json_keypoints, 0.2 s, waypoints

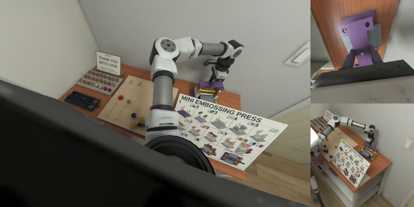R 819 -127 149, 0 -1 -100, 97 25 -1, 43. Base. Head 22 56. Camera 236 27 642, 52 21 -83, 37 -93 0
{"arm": {"points": [819.7, -126.5, 269.2, 788.6, -135.5, 149.4, 849.9, -119.5, 149.0]}, "base": [0.0, 0.0, 0.000], "head": [0.383, 0.978]}

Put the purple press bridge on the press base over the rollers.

{"arm": {"points": [819.6, -126.6, 263.2, 795.2, -133.8, 143.3, 843.3, -121.2, 143.1]}, "base": [0.1, -0.1, -0.001]}
